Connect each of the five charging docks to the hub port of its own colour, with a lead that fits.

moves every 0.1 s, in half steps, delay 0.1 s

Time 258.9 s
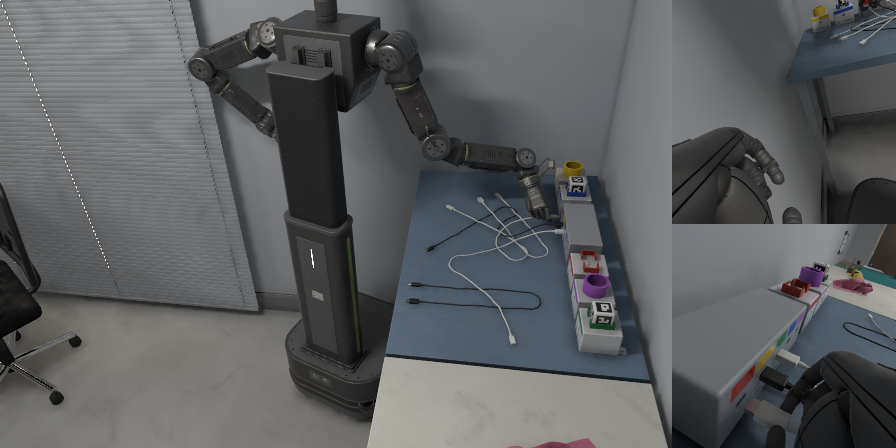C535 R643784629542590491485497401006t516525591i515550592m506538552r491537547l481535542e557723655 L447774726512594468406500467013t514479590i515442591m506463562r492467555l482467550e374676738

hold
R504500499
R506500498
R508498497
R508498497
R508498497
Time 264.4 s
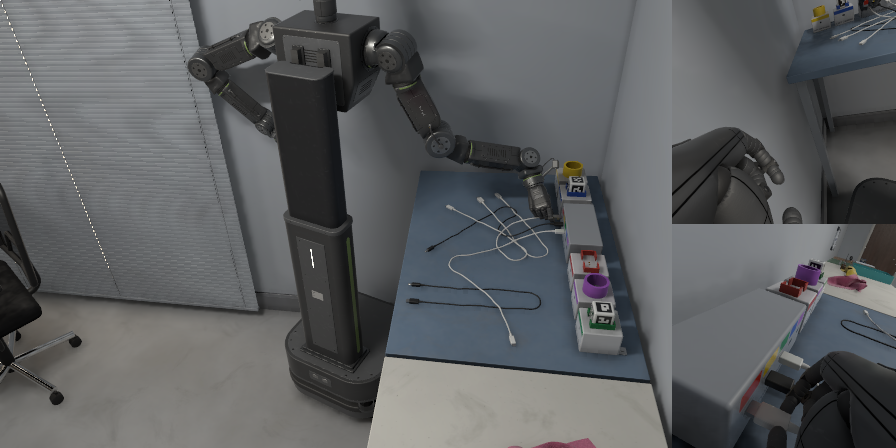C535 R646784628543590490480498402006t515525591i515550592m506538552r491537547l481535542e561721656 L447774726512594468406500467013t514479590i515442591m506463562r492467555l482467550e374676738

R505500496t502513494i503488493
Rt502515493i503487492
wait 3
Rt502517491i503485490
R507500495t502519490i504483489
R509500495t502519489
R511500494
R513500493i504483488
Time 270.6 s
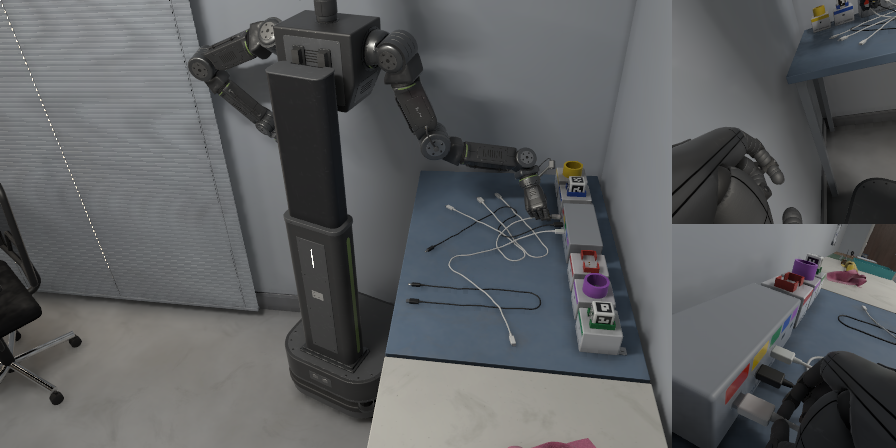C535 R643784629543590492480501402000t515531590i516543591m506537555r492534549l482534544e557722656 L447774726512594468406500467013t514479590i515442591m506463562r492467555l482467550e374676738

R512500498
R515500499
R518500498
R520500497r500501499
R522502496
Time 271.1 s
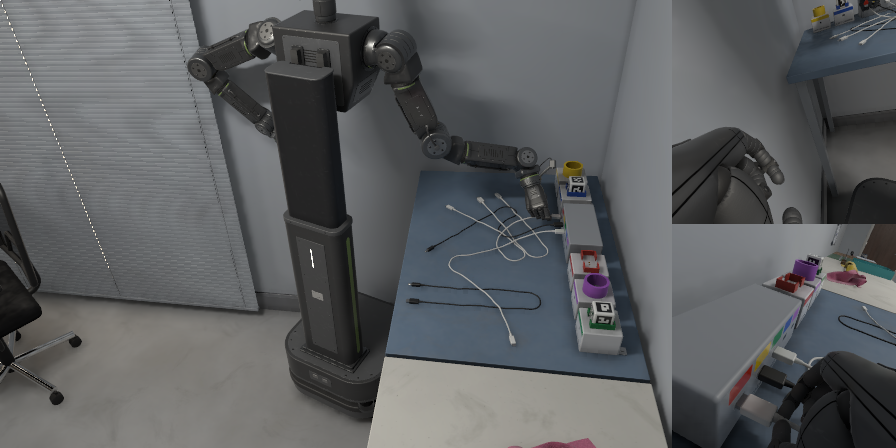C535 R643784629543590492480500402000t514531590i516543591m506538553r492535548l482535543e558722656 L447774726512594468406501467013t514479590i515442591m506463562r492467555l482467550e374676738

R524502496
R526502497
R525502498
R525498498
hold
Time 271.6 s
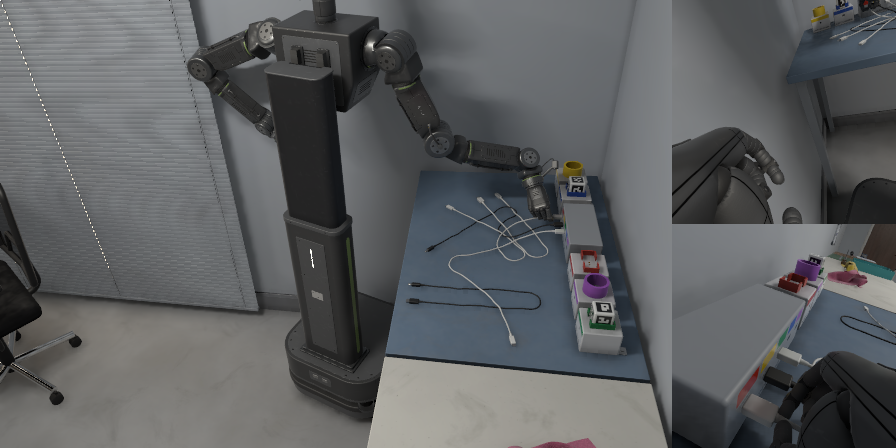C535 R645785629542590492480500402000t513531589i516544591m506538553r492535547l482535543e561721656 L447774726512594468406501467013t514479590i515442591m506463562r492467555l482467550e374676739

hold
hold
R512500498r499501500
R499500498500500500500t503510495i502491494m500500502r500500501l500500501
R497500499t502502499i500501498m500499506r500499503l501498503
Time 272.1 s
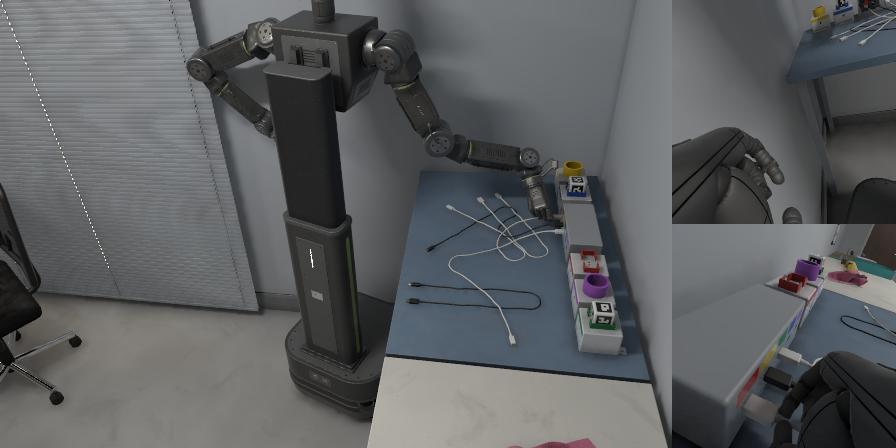C535 R645785629543590492480501402000t513531589i516544591m506538553r492536547l482535543e561721656 L447774726512594468406501467013t514479590i515442591m506463562r492467555l482467550e374676739

R497500499501500502500t502496501i499508500r500499505l500498504
Rt502495501i499508501r500499504
Rt502495501i499508501m500500502l500500502
Ri500503501m499500504r500500502
Rl501500501
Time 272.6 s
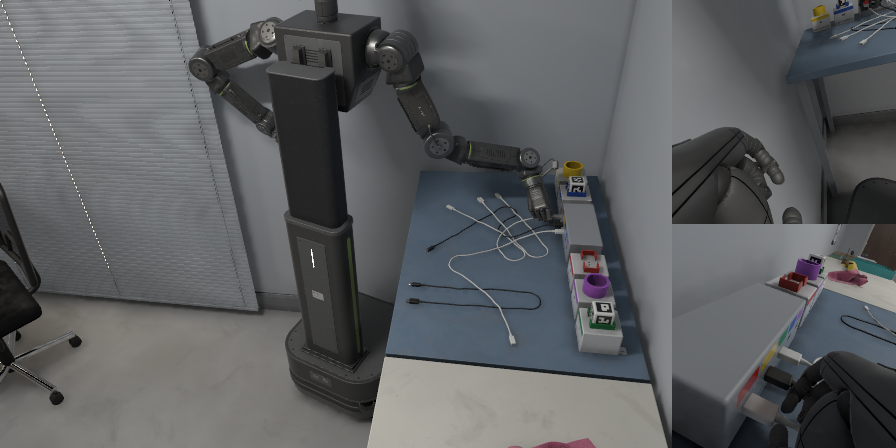C535 R645785629542590492480501402006t515527590i515553592m506536559r492534552l482533548e559722656 L448774726512594468406500467013t514479590i515442591m506463562r492467555l482467550e374676738

Ri500499500r500500502l500500501
Rt500501500l500500501
Rt499497500i499502500l500500501
Rr500500501
R497500499t499498500l500500501
hold
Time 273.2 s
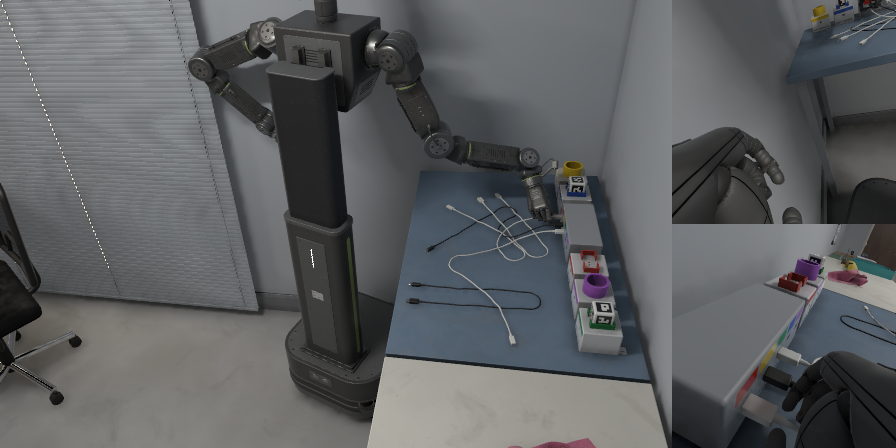C535 R645785629542590492480501402010t514523591i514555592m505536562r492534555l482533549e559722656 L447774726512594468406500467013t514479590i515442591m506463562r492467555l482467550e374676738

hold
hold
R499498498l501500500
Re501498525
Re506494557
Re513486584
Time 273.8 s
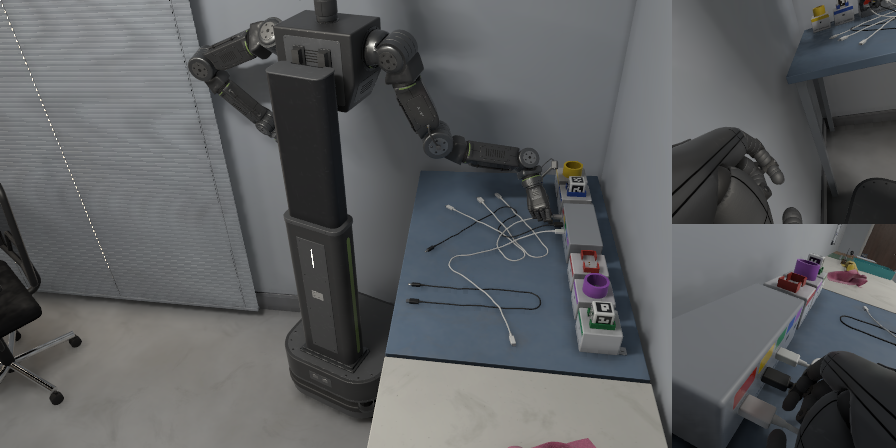C535 R644784628542590492480501402010t514523591i514555592m505536562r492534555l482533550e559722657 L447774726512594468406500467013t514479590i515442591m506463562r492467555l482467550e374676738

R498500501e521478594
Re530468595
Re538460588
Re546452581
Re553446570
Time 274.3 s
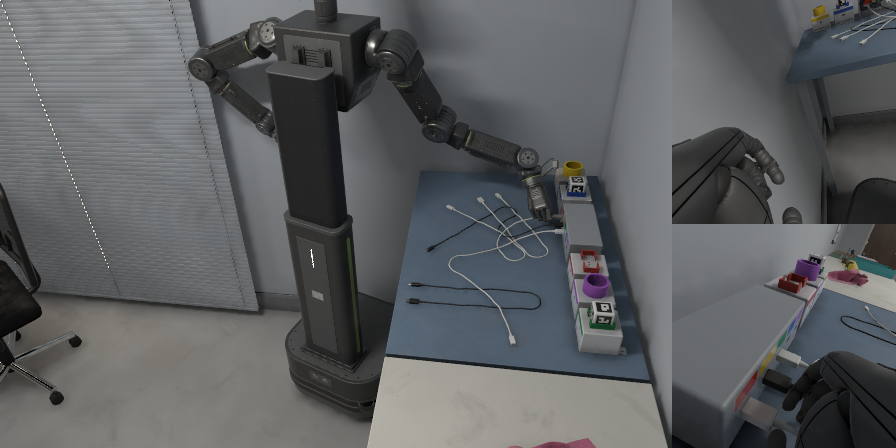C535 R645784628542590492480501402010t514523591i514555592m505536562r492534555l482533550e565716677 L447774726512594468406500467013t514479590i515442591m506463562r492467555l482467550e374676738

Re557442558
Re561438546
Re561438533
Re559438523
R491490503t500499500i500501500e550438527
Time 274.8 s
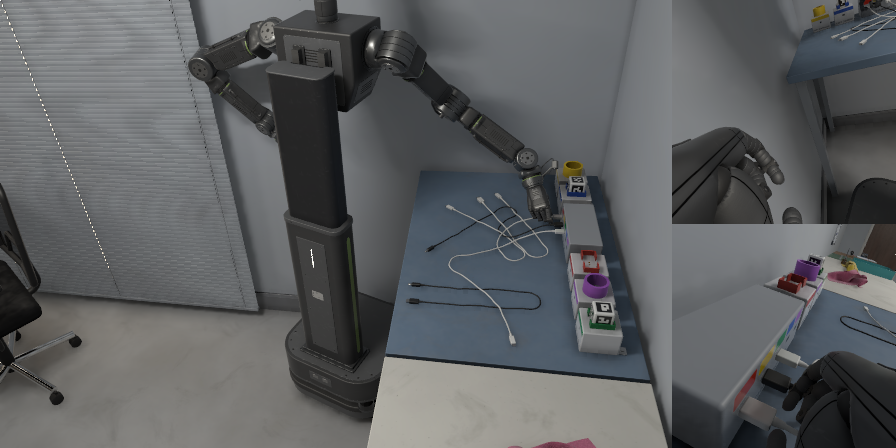C535 R644784628542590492480501402010t514523591i514555592m505536562r492534555l482533550e574706685 L447774726512594468406500467013t514479590i515442591m506463562r492467555l482467550e374676738

R479470506e535436545
R465456510503492501500t500499500e525430557
R457456511501480502500i500501499e530420553
R458464509500470500500e544412533
R463476505496466501500e550418510
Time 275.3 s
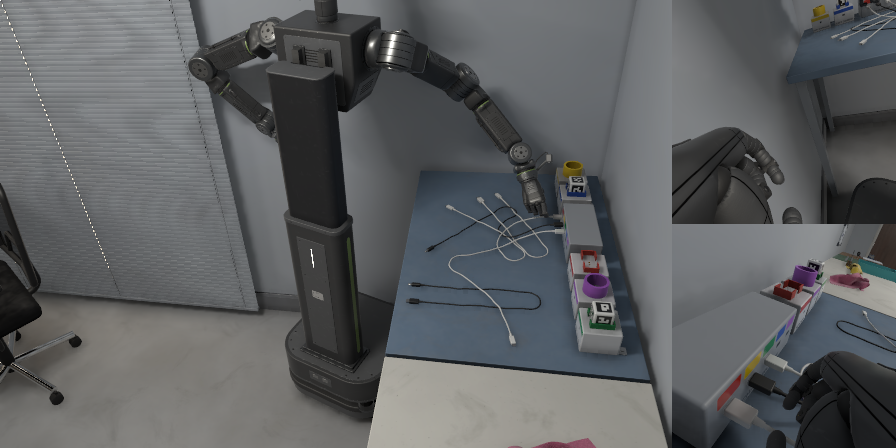C535 R640779630543590495486502401012t514522591i514557592m505536562r492534555l482533550e582693693 L447774726512594468406500467013t514479590i515442591m506463562r492467555l482467550e374676738

R472484504498466501500e540440498
R477490506498464501500e518468502
R476494511503460501500e501488508
R471496513504452501500e491500512
R468494511503450501500e482512515
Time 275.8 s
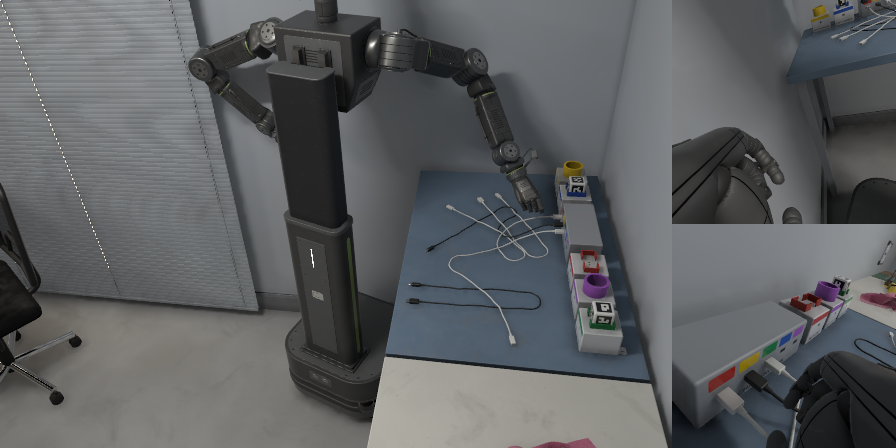C535 R634776632542590506514500401012t514522591i514557591m505536562r492534555l482533550e588682696 L448774726512594468406500467013t514479590i515442591m506463562r492467555l482467550e374676738

R467494510502448499500e470530517
R469494507500448500500e456544520
R469496509500448500500e452550515
R469496509500448500500e455550510
R469498509500448500500
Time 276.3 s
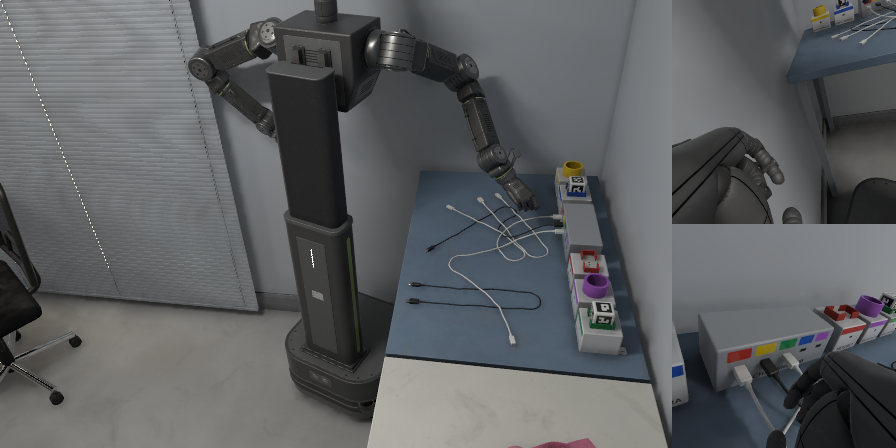C535 R628775635537590521547501412012t514522591i514557591m505536562r492534555l482533550e580689699 L447774726512594468406500467013t514479590i515442591m506463562r492467555l482467550e374676738

R469498509502448499500
R469498509502448499500
R470498511502448499500
R469498509502448499500e468544482
R472500510502448499500e471544479
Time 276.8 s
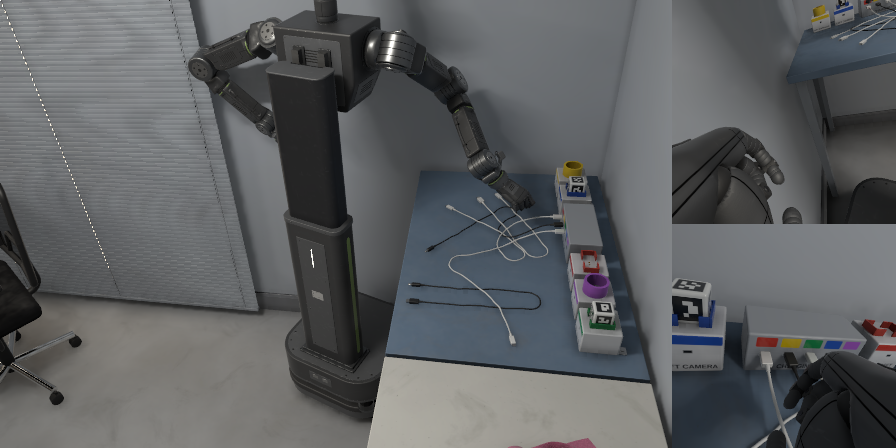C535 R622774637529590532573501431012t514522591i514557591m505536562r492534555l482533550e574697698 L447774726512594468406500467013t514479590i515442591m506463562r492467555l482467550e374676739

R471500508502448499500e472542474
R472500510502448499500e471542472
R472500510500448500500e471540472
R472500510502448499500
R474498505499448498500e426568461
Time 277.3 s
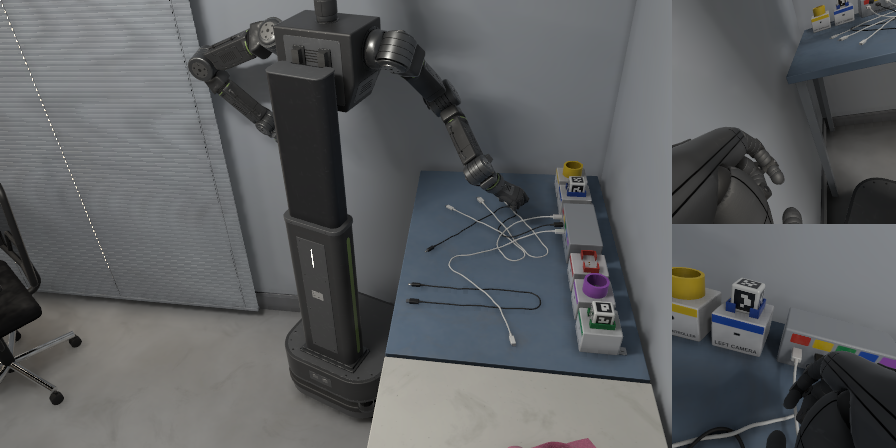C535 R616774640516590540592501461012t514522591i514557591m505536562r492534555l482533550e568705693 L447774726512594468406500467013t514479590i515442591m506463562r492467555l482467550e374676738

R474498505499448498500e359600434
R472498510501448497500e317610404
R466502518504448501500e318594378
R463504522504448501500e348566366
R465504521504448501500e379542365
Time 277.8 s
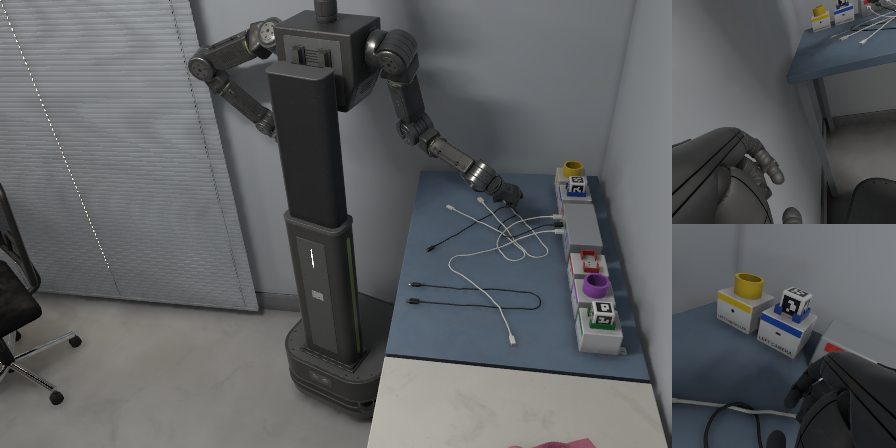C535 R610773642499591542600501500012t514522591i514557591m505536562r492534555l482533550e539724675 L447774726512594468406500467013t514479590i515442591m506463562r492467555l482467550e374676739

R468504518504448501500e408524367
R470502517504450499500e431510372
R471502515504450499500e450500378
R471502515504450499500e463492384
R471500515504448499500e477488389
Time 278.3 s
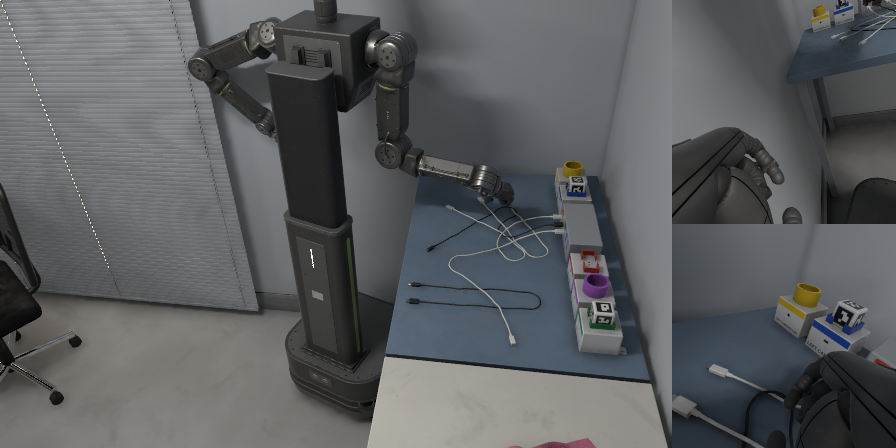C535 R604774645484590540594501535012t514522591i514557591m505536562r492534555l482533550e524727650 L447774726512594468406500467013t514479590i515442591m506463562r492467555l482467550e374676738

R471500515502448499500e487484394
R469500515502450499500e492480405
R459500521502454499500e483480423
R439502530502464499500e463478439
R413506542502476499500e427472450
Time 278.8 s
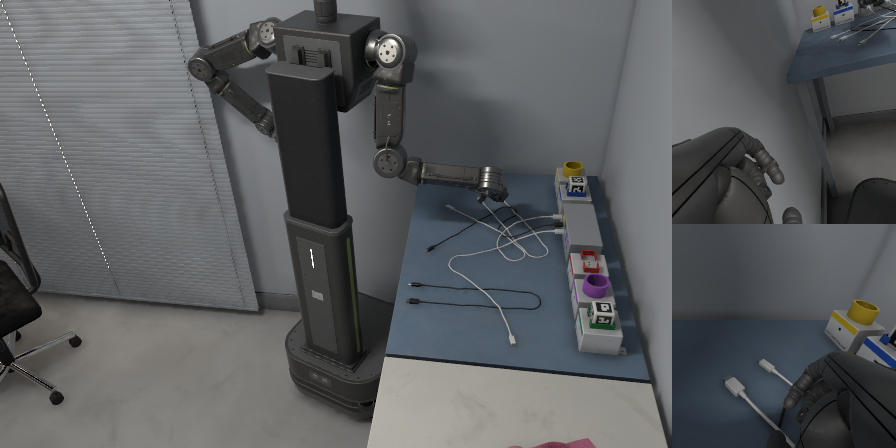C535 R597774648473590534579501561012t514522591i514557591m505536562r492534555l482533550e522724635 L447774726512594468406500467013t514479590i515442591m506463562r492467555l482467550e374676738

R395514550e406464457
R398524554e410462462
R415532547e431466467
R443538535e461474469
R468536522e485482476
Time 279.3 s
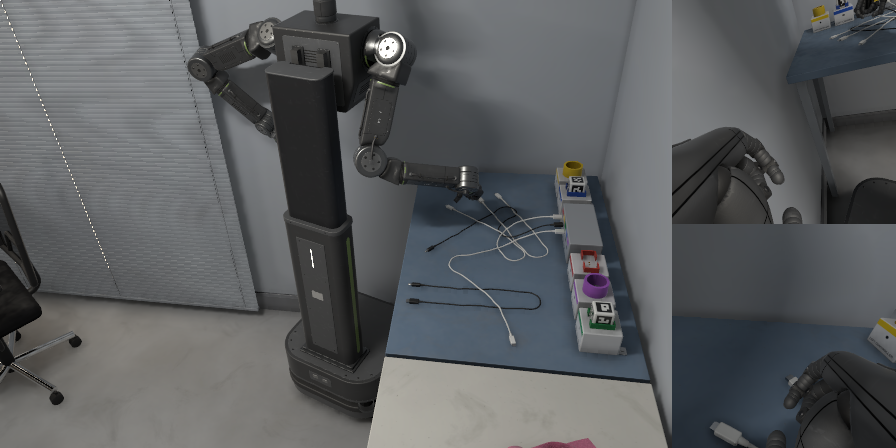C535 R577779658470590532574500567012t514522591i514557591m505536562r492534555l482533550e505717625 L447774726512594468406501467013t514479590i515442591m506463562r492467555l482467550e374676738

R487526511e496490484
Re501496491
hold
R501500502
hold
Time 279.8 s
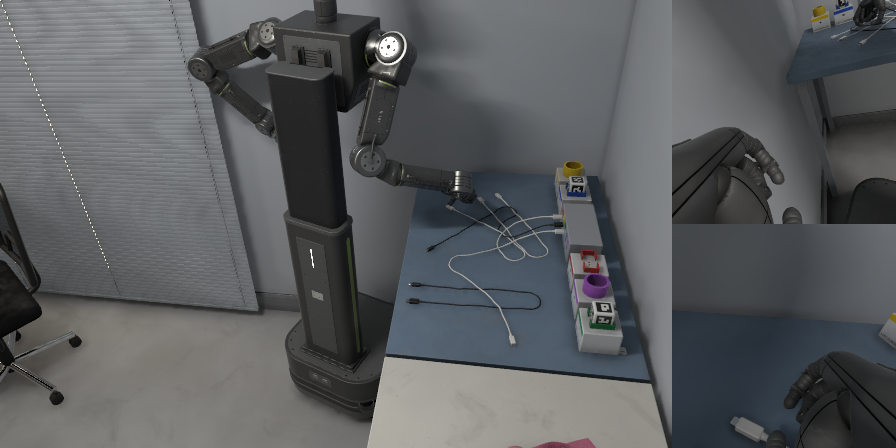C535 R575782659470590533574500567012t514522591i514557591m505536562r492534555l482533550e505716623 L447774726512594468406500467013t514479590i515442591m506463562r492467555l482467550e374676738

hold
R499510503e502498493
R494520508e505494485
R490536514e510494481
R485546518e515496482
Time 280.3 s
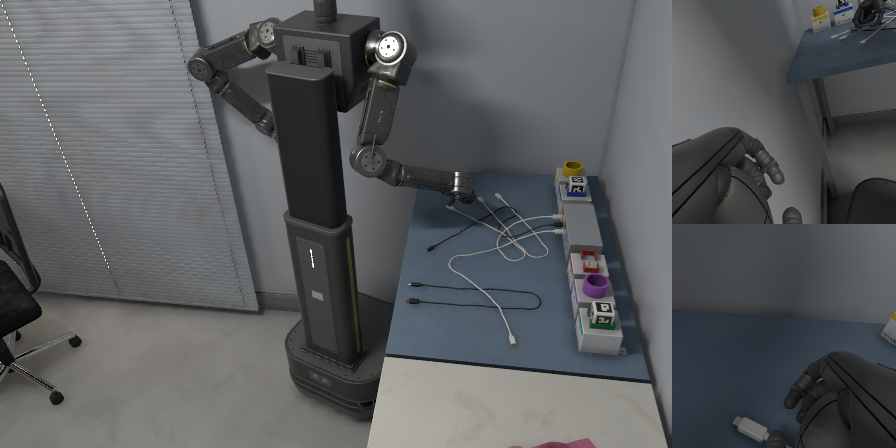C535 R574785661470590533574500567012t514522591i514557591m505536562r492534555l482533550e506715622 L447774726512594468406500467013t514479590i515442591m506463562r492467555l482467550e374676738

R485546518e514498486
R488540515e513498489
R493528509e511498490
R496518506e511496490
R497510503e507498491
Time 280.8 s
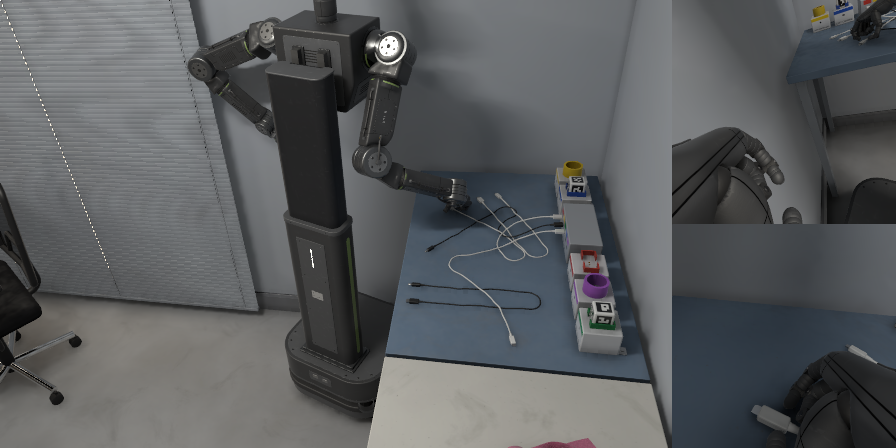C535 R572792663470590533574500567012t514522591i514557591m505536562r492534555l482533550e508715619 L447774726512594468406500467013t514479590i515442591m506463562r492467555l482467550e374676738

hold
hold
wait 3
R502502499
R502504499
hold
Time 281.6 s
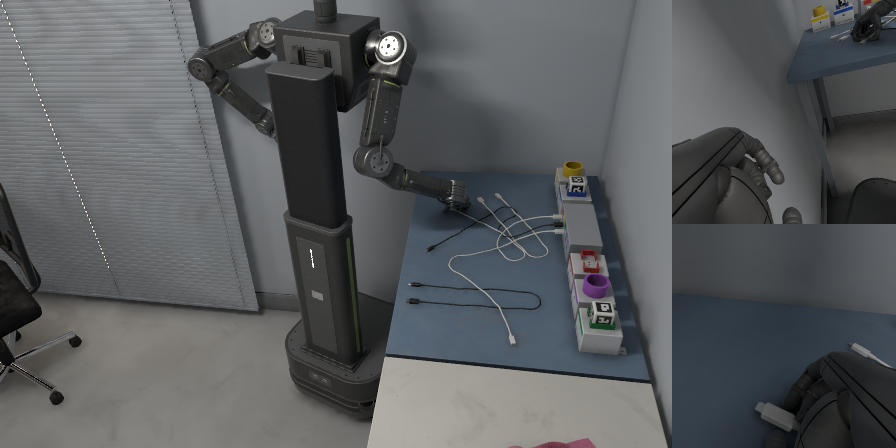C535 R572793663470590533574500567012t514522591i514557591m505536562r492534555l482533550e509715618 L447774726512594468406500467013t514479590i515442591m506463562r492467555l482467550e374676738

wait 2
Rt500502500i500499500
Rt500505500i500495500
hold
Ri500495500
Ri501495500
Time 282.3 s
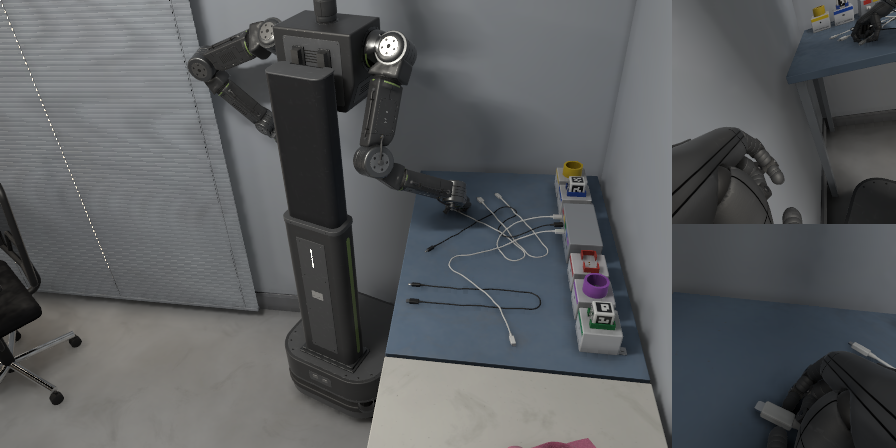C535 R572793663470590533574500567006t514526591i515554591m505536562r492534555l482533550e509715619 L447774726512594468406500467013t514479590i515442591m506463562r492467555l482467550e374676738

Ri500495500
Rt500501500i500495500
R500502500t500499499i500499499
Rt501503498i501497498m500500498r500500499l500500499
R500504500t501506496i501494496m500500497r500500497l500500498
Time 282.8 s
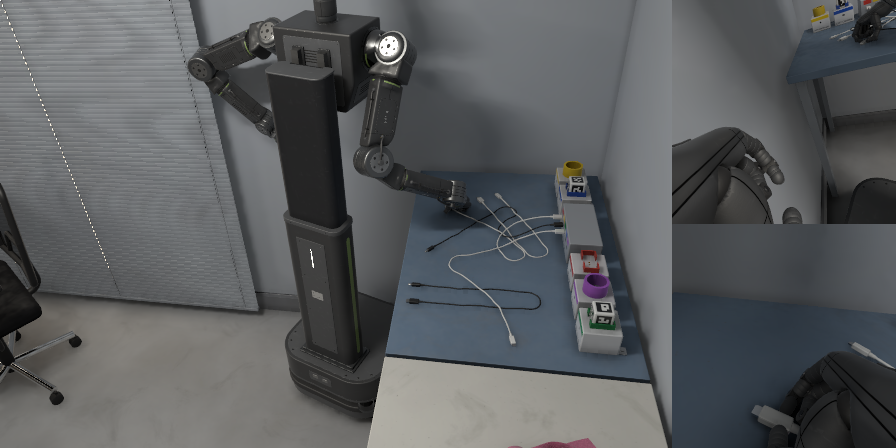C535 R572793663470590533574500567004t514526590i515549592m505536562r492534555l482533550e509715619 L447774726512594468406500467013t514479590i515442591m506463562r492467555l482467550e374676738

Rt501507496i501493496
R503504501t501508497i501492496m500500497l501500498
Rr500500498l501500498
Rm500500497r500500498
Rr500500498l500500498
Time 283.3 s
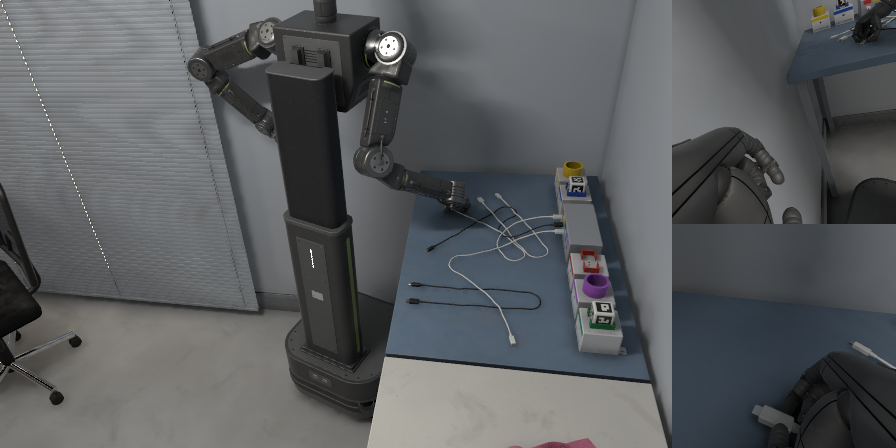C535 R572793664470590533574500567003t514527590i515549591m505536558r492534552l483533547e509715619 L447774726512594468406500467013t514479590i515442591m506463562r492467555l482467550e374676738

Rm500500497r500500498l500500498
hold
Rm501500498r500500498l500501498
hold
Rm500501499r500501498
hold
R502492499t501511495i502490495m500501499r499501499l500501500
R502470499500502500500t501513494i502488493r499501499e497484474
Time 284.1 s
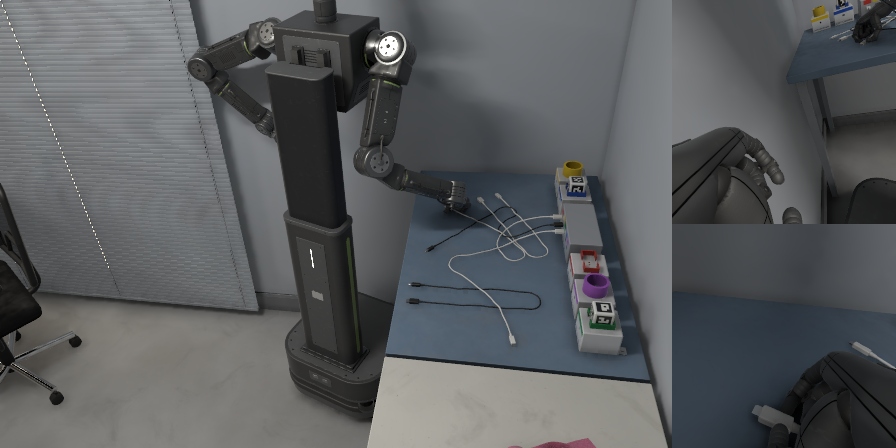C535 R572793664470590533574500567003t514527590i515548591m505537553r492535548l482534543e509715619 L447774726512594468406500467013t514479590i515442591m506463562r492467555l482467550e374676738

R502448495500508500500t502513494e492468454
R506432487501522502500t502513494i502487493e482452438
R508430476501534502500i500487492r500501500e474446439
R514434463503544501500e468448452
R519446453502548499500l500500499e464454466
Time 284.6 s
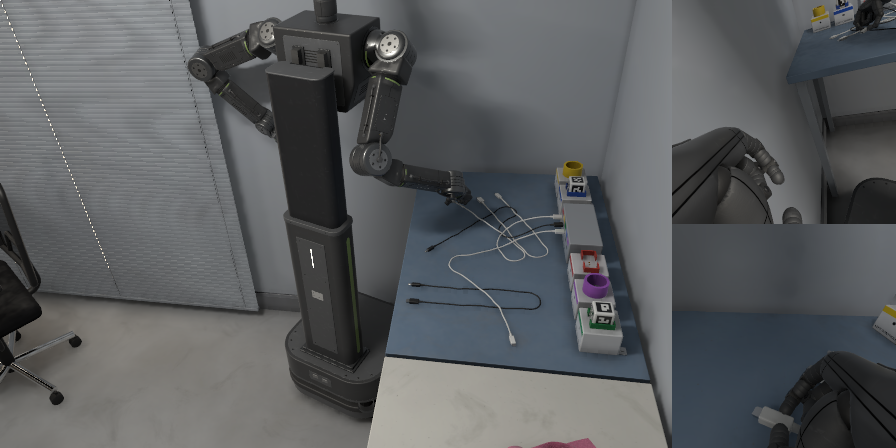C535 R573783661474590535581501558003t514528590i515549592m506538553r491536547l482535543e507709611 L447774726512594468406500467013t514479590i515442591m506463562r492467555l482467550e374676738

R526460442502550499500e470458470
R528474437500550500500e477466476
R531484432500550500500e484470478
R532492429500550500500e485478486
R533498427500550500500e490482489
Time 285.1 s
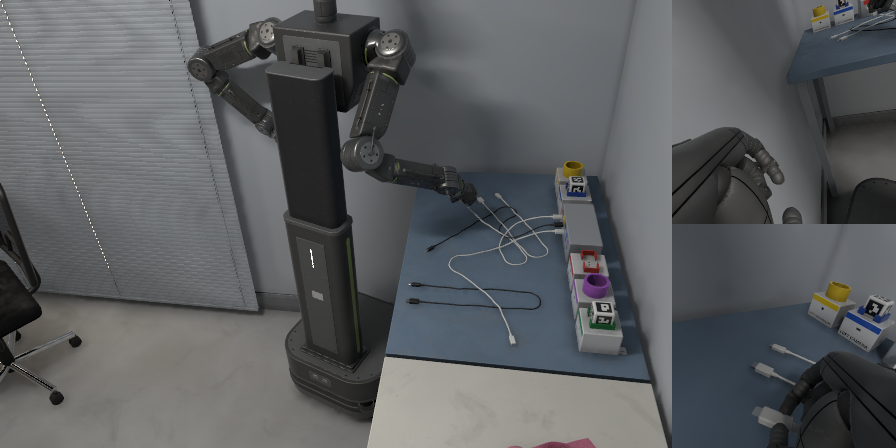C535 R579776648489590543597501524003t514528590i515549592m506538553r491536547l482535542e501700604 L447774726512594468406500467013t514479590i515442591m506463562r492467555l482467550e374676738

R531502427500550500500e491486493
R532504429500550500500e491494499
R532504429499550498500e488502508
R532504429499550498500e483510519
R533504431499550498500e482518528
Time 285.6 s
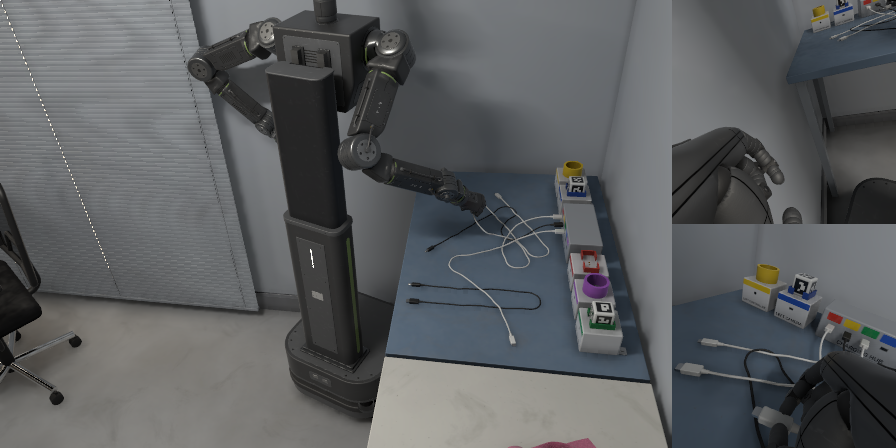C535 R585776636502589545600500494003t515528590i515548592m506538553r491536547l482535542e500698603 L447774726512594468406500467013t514479590i515442591m506463562r492467555l482467550e374676738

R533504431500550500500e485524535
R533504431500550500500e487530541
R532506429500550500500e491532541
R533504431498550501500e496534542
R533506431498550501500e502534542
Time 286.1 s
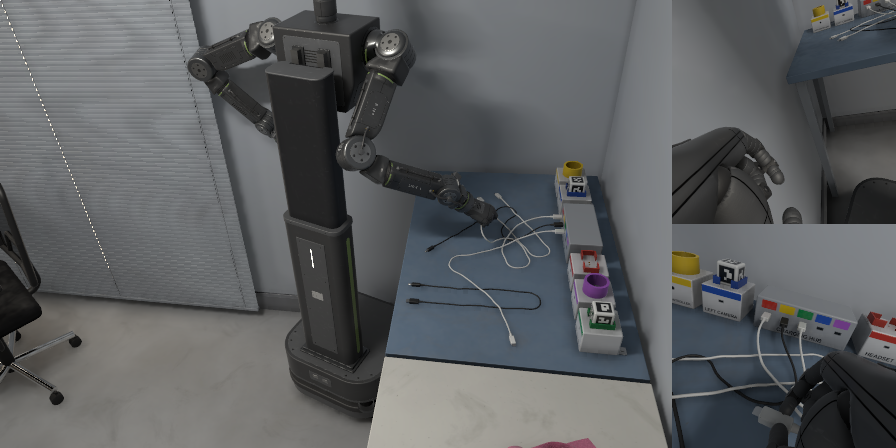C535 R592777622518589542592500461003t515528590i515548592m506538553r491536547l482535542e497702609 L447774726512594468406500467013t514479590i515442591m506463562r492467555l482467550e374676738

R533504431498550501500e508536540
R533504431498552501500e513536538
R533504431498552501500e518534534
R533504431500552500500e525532529
R533504431500550500500e530530523
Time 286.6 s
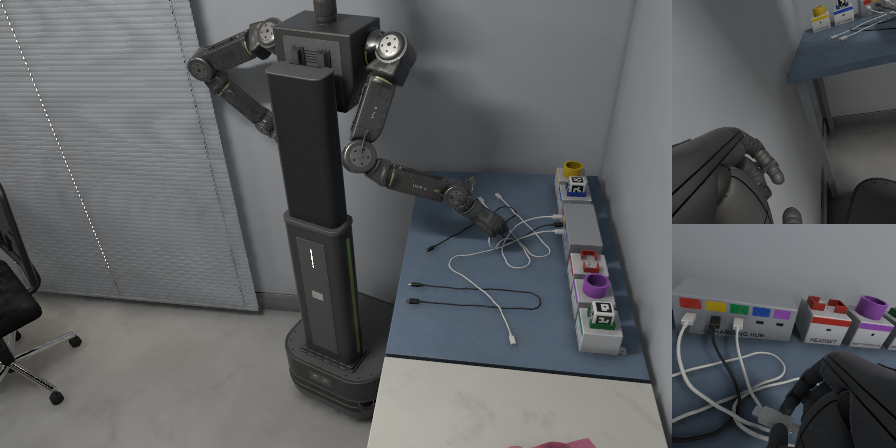C535 R598777607530590533573500432003t515528590i515548592m506538553r491536547l482535542e499709615 L447774726512594468406500467013t514479590i515442591m506463562r492467555l482467550e374676738

R533506431498550501500e536528517
R533506433498550501500e542524510
R533504433498552501500e546520505
R535504432497552499500e552518503
R535502432497550499500e557524511
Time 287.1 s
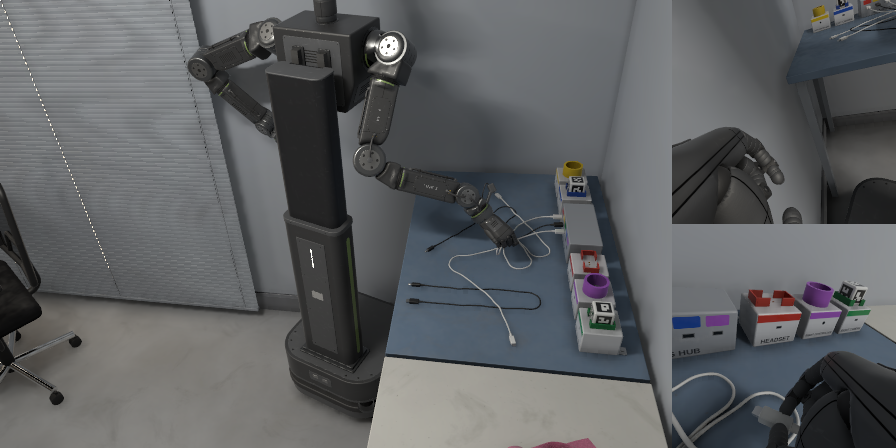C535 R605778593539589521546501411003t515528590i515548592m506538553r491536547l482535542e506713618 L447774726512594468406500467013t514479590i515442591m506463562r492467555l482467550e374676738

R537504431498550501500e562528520
R538504433498550501500e571530526
R539508437498550501500
R542508438498550501500
R547512441500550500500
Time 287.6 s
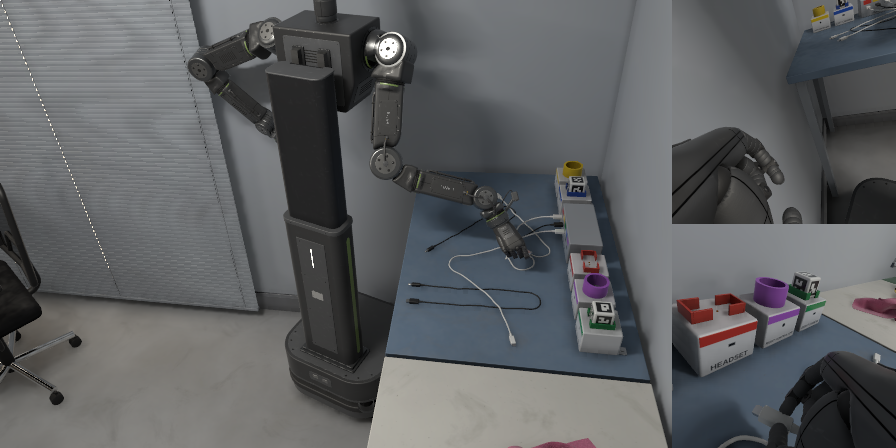C535 R613779578545589504511500401003t515528590i515548592m506538553r491536547l482535542e522719622 L447774726512594468406500467013t514479590i515442591m506463562r492467555l482467550e374676738

R553514445500550500500
R555518453500548500500
R553518464498544501500
R550520474499536503500
R545518484
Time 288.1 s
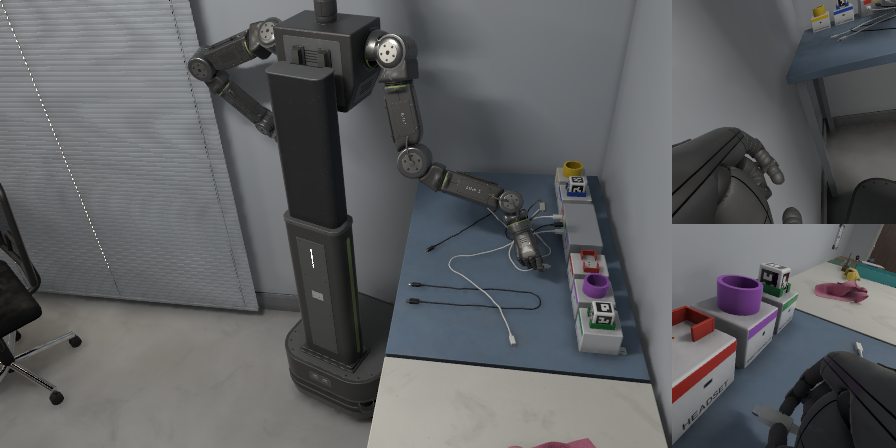C535 R622782569544589492482500402003t515528590i515548592m506538553r491536547l482535542e539721625 L447774726512594468406500467013t514479590i515442591m506463562r492467555l482467550e374676738

R537516491
R524510496500504500500
R512504498
hold
hold
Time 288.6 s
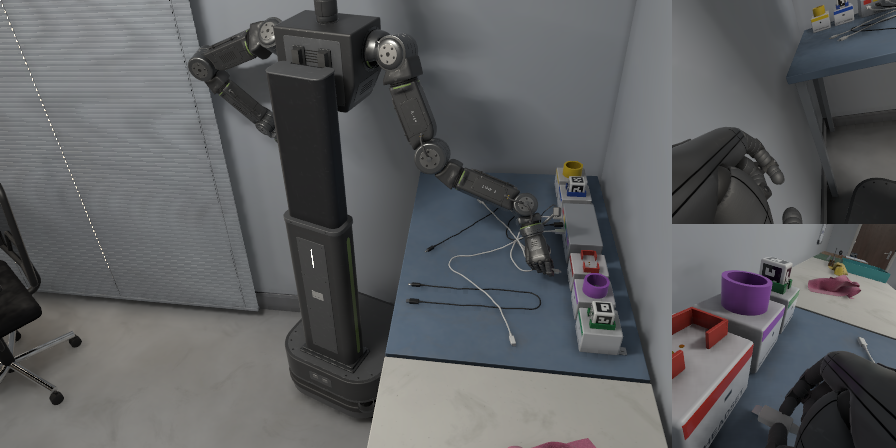C535 R628785567543589488475500403003t515528590i515548592m506538553r491536547l482535542e552718626 L447774726512594468406500467013t514479590i515442591m506463562r492467555l482467550e374676738

hold
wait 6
R510496499495496498500
R518492496492492496500
R524492496492490494500
R521494494494492494500
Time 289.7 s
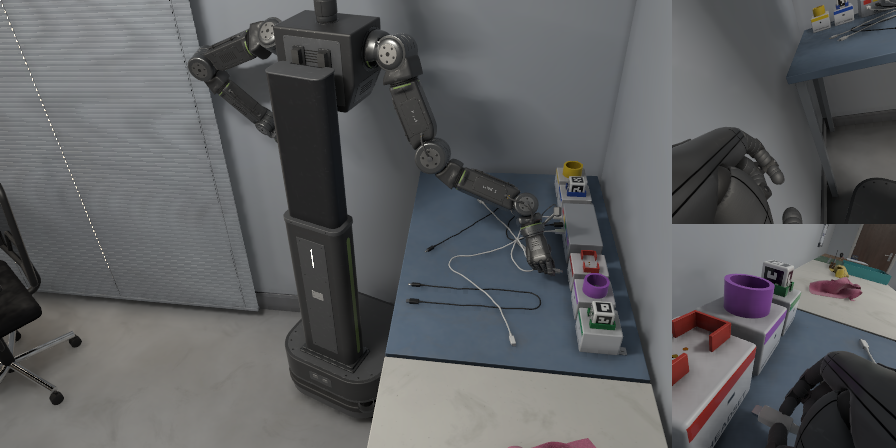C535 R629785567544589487476498403003t515528590i515548592m506538553r491536547l482535542e552718625 L447774726512594468406500467013t514479590i515442591m506463562r492467555l482467550e374676738

hold
hold
Rt500513494i503486491
R500498500500498500500
hold
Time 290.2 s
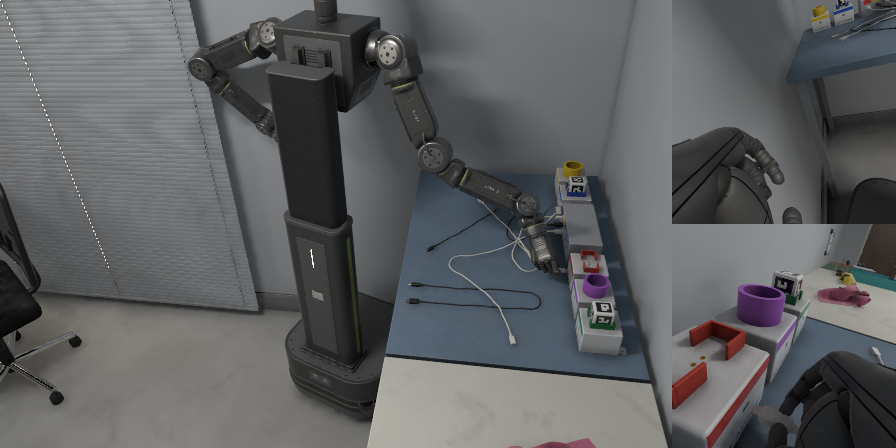C535 R632784566547587487479496402003t515528591i515548592m506538553r491536547l482535542e553717625 L447774726512594468406500467013t514479590i515442591m506463562r492467555l482467550e374676738

R500500500
hold
hold
hold
hold
hold
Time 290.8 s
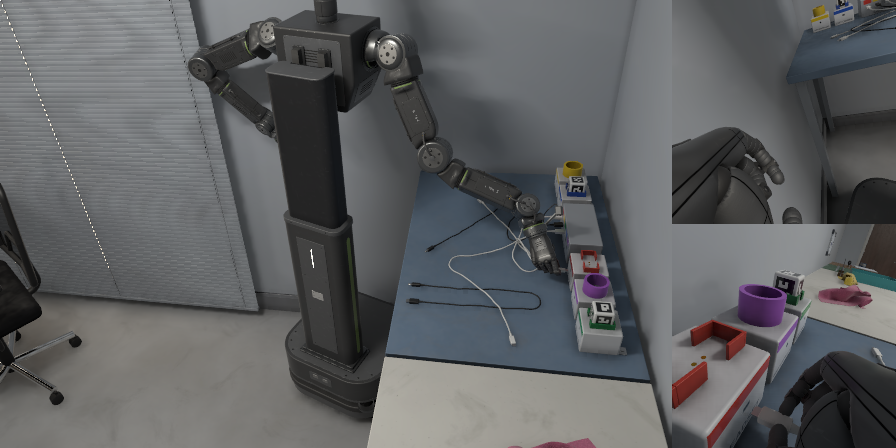C535 R632784566547587487480496402003t514527591i516548592m506538553r491536547l482535542e553717625 L447774726512594468406500467013t514479590i515442591m506463562r492467555l482467550e374676738

R503498501504504499500
R506498500506506498500
R508498499506506498500
hold
R506500498
R506500498
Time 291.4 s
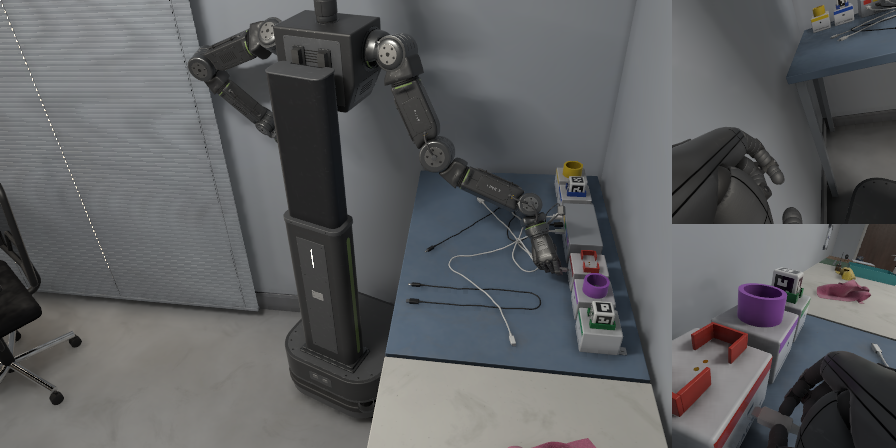C535 R633784566547587488477499403003t514527591i516548592m506538553r491536547l482535542e555717625 L447774726512594468406500467013t514479590i515442591m506463562r492467555l482467550e374676738

R508498499
R508498499
hold
hold
hold
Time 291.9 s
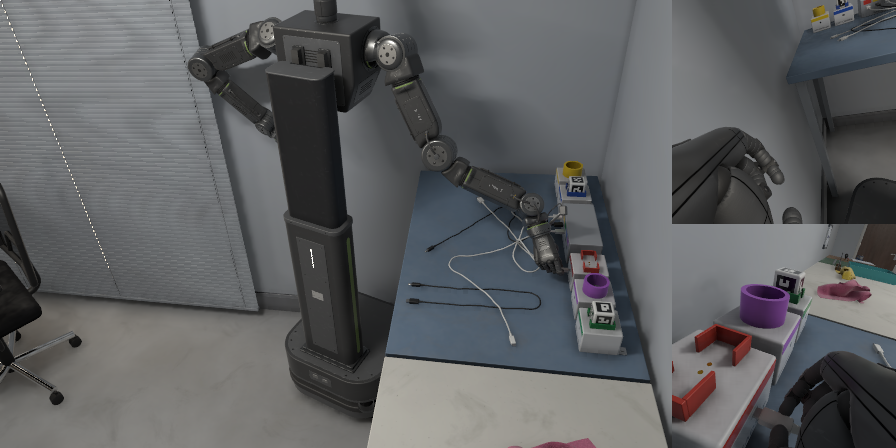C535 R634784566547587488477499403003t514527591i516548592m506538553r491536547l482535542e557716625 L447774726512594468406500467013t514479590i515442591m506463562r492467555l482467550e374676738

hold
hold
R502500499
R504500499t503520488i504482485l500500501
R506500498t504523485i505479482
R506500500t504525484i505478481
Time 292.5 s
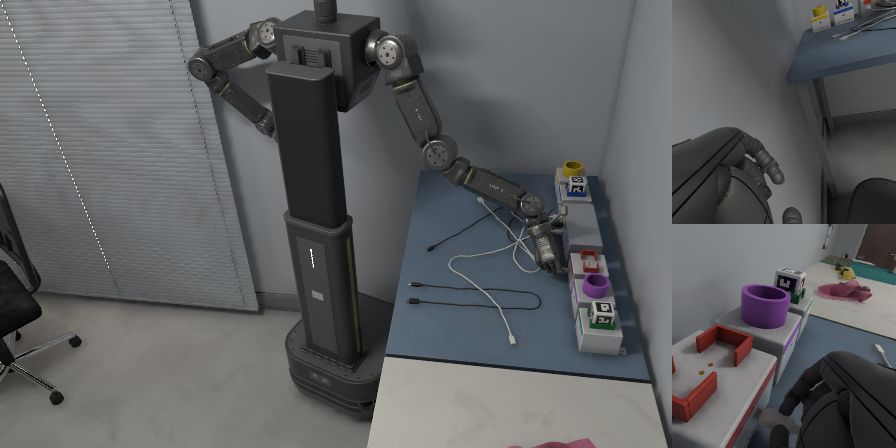C535 R634784565547587488477499403003t514527591i516548592m506538553r491536547l482535542e557716625 L447774726512594468406500467013t514479590i515442591m506463562r492467555l482467550e374676738

R508500499
R510500499
R513500500
R513500500
hold
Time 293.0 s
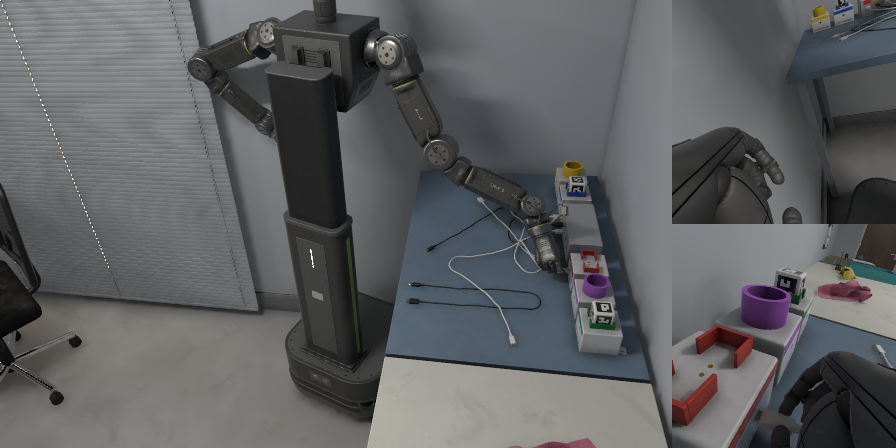C535 R634784565547587488477499403003t512528591i516548592m506538553r491536547l481535543e558715624 L447774726512594468406501467013t514479590i515442591m506463562r492467555l482467550e374676738

hold
hold
R504500501t506519489i504482487
R498500501t502507497i501493496
Rt500499500i500501500
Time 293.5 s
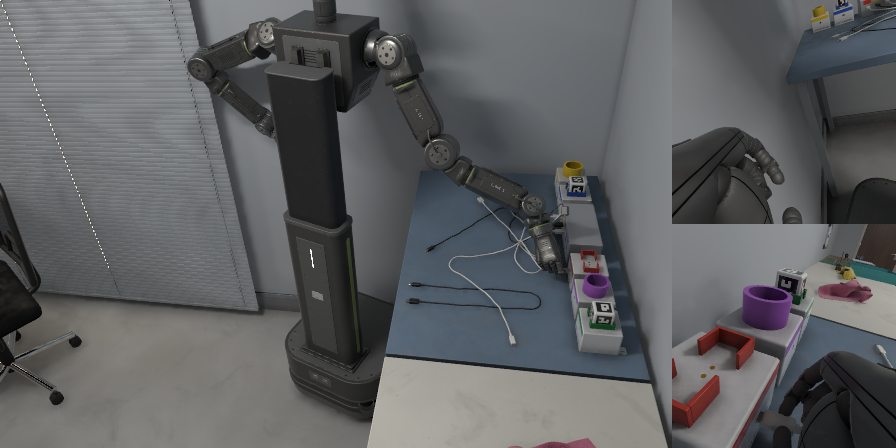C535 R635784565547587488477499403002t511528591i516548592m506538553r491536547l481535543e559715624 L447774726512594468406501467013t514479590i515442591m506463562r492467555l482467550e374676738

R498500501t500499500
R492502503501500502500t500497500i500502500
R487504505502498506500t500497500i500502500
R479506507503496508500t500496500i500504500
R478508510503496508500t500498500
